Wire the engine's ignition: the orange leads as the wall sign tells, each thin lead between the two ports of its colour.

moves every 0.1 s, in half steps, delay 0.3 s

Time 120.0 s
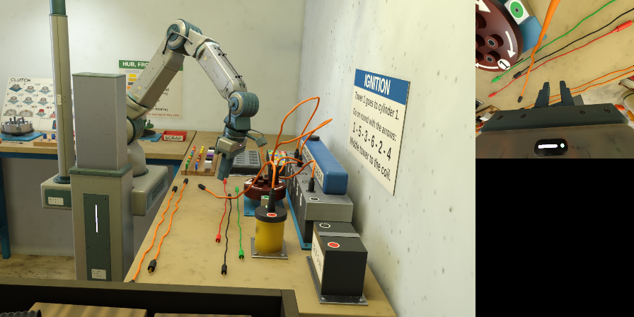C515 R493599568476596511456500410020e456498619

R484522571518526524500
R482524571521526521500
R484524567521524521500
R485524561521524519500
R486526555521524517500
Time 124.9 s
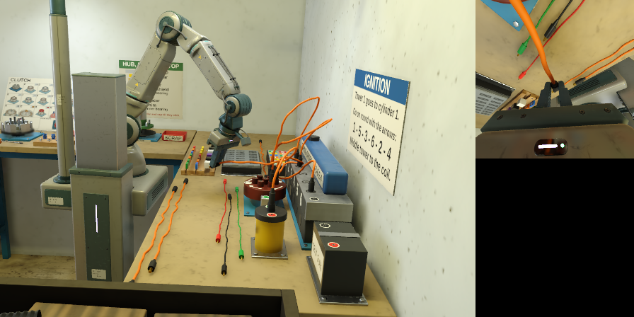C515 R487599609474594521437500422014e442489634

R534466471484480472500
R534466473484480472500
R536466470485478470500
R536468470487478470500
R536472472487480470500
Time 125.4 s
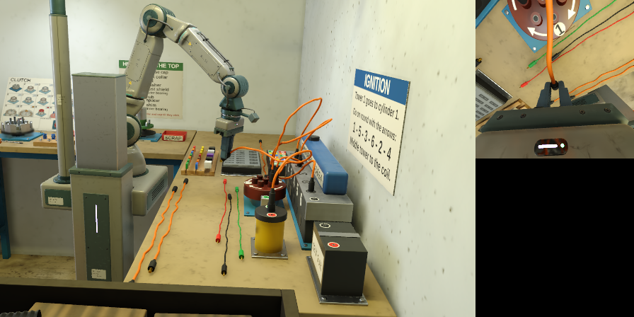C515 R496590601496600502453500412014e429484632

R539476474489480469500
R541480474489480467500
R543486473491480467500
R545494477493478469500
R549504478495478468500
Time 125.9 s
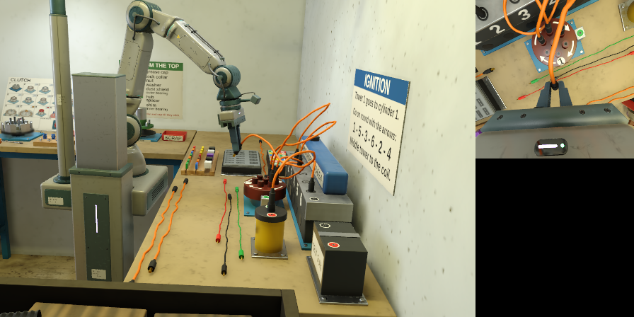C515 R506582594525597493472500404014e420482630

R552518480495480468500
R550530482496482470500
R547538489496484474500e542512467
R541544492499488480500e542516459
R529540494500492486500
